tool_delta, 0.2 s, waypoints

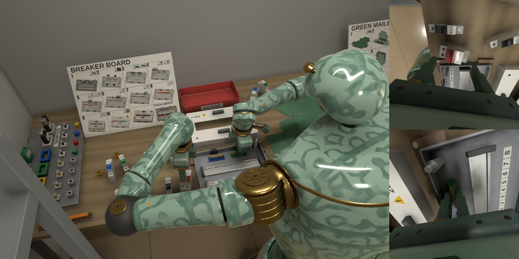R 132 935 722, -1 100 0, 18 0 -98, 11. L -74 844 586, 1 100 0, 4 0 100, 72. Base. Camera 1761, -3 74 67, 100 5 0

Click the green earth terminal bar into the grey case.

R500500497499500500515 L500499500 B500500500
